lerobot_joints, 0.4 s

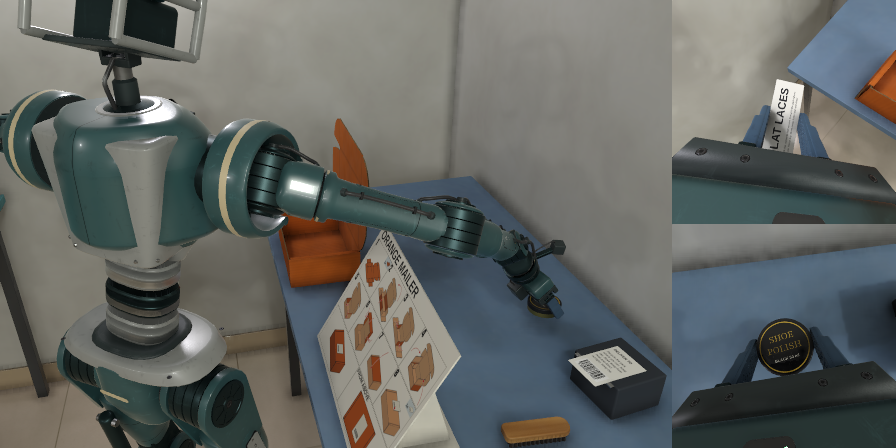R joints 55 61 -86 56 55 -33 62, 534 -614 836, 45 -37 -81, -65 -76 -2, 71. L joints 60 65 -74 105 39 -50 27, 568 330 992, 70 0 -71, -33 -89 -33, 38. Torso joints 482. Base. Camera -686 -723 1649, 79 40 -47, 44 -90 -2
{"right_j1.pos": 55.1, "right_j2.pos": 61.0, "right_j3.pos": -86.4, "right_j4.pos": 56.1, "right_j5.pos": 54.5, "right_j6.pos": -32.9, "right_j7.pos": 62.2, "right_grip.pos": 64, "left_j1.pos": 59.6, "left_j2.pos": 65.1, "left_j3.pos": -74.0, "left_j4.pos": 105.2, "left_j5.pos": 39.2, "left_j6.pos": -50.5, "left_j7.pos": 27.3, "left_grip.pos": 35, "t1.pos": 482.1, "forward.pos": 0.0, "left.pos": 0.0, "turn_left.pos": 0.0}

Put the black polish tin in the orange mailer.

{"right_j1.pos": 57.8, "right_j2.pos": 65.3, "right_j3.pos": -84.8, "right_j4.pos": 62.6, "right_j5.pos": 54.7, "right_j6.pos": -37.7, "right_j7.pos": 61.2, "right_grip.pos": 59, "left_j1.pos": 59.6, "left_j2.pos": 65.1, "left_j3.pos": -74.0, "left_j4.pos": 105.2, "left_j5.pos": 39.3, "left_j6.pos": -50.5, "left_j7.pos": 27.3, "left_grip.pos": 30, "t1.pos": 482.0, "forward.pos": 0.1, "left.pos": 0.1, "turn_left.pos": 0.0}
